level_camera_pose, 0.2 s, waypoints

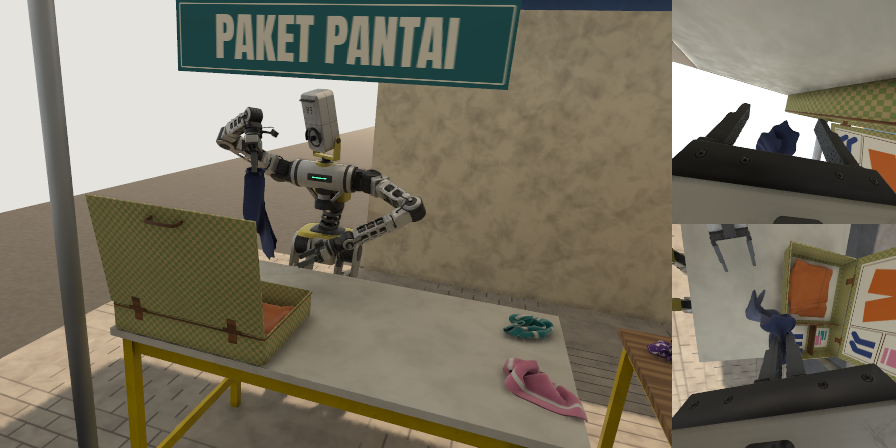R -293 325 1789, 9 94 -34, -2 -34 -94, 7. L -100 686 1790, -89 45 -1, 1 0 -100, 90. Base. Camera 808, 2 28 96, 100 -6 0
R427581697509594466498466406007 L475672697411545499501500400090 B500500500

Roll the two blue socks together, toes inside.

R427581697509594467499467406006
